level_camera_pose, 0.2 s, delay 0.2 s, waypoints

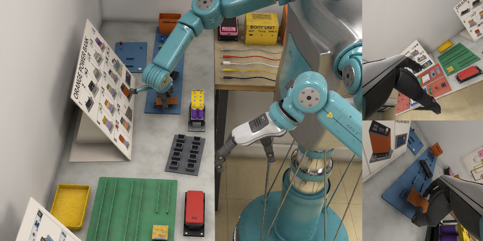R -35 1149 1363, 19 98 1, 12 -4 99, 18, tips 17 23 106, 17 69 108, 7 43 69. L 150 818 770, 0 100 0, 99 0 16, 96, tips 15 12 123, 21 -106 124, 4 -106 125. Base. Camera 1997, 1 67 74, 100 -1 0
R491787591519598501512496599018t500500500i500500500m500500500 L537704442500600500599500516096t500500500i500500500m500500500 B500500500

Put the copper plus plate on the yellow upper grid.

R498773587514599506470498595004t500502499i501495498m500501495 L538704442500600500599500516096
